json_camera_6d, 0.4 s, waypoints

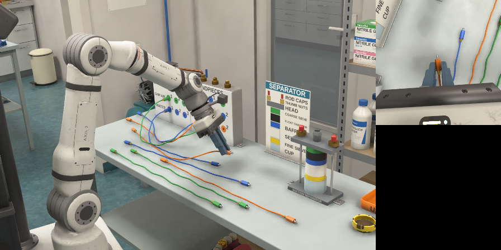R 112 75 1551, 50 86 12, -42 36 -83, 11. Base. Camera 722, -6 -93 -37
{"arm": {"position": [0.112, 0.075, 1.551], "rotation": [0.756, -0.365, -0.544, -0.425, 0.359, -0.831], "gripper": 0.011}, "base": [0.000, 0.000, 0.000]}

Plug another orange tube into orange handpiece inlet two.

{"arm": {"position": [0.086, 0.041, 1.620], "rotation": [0.838, -0.526, -0.149, 0.066, 0.368, -0.928], "gripper": 0.000}, "base": [0.000, 0.000, 0.000]}
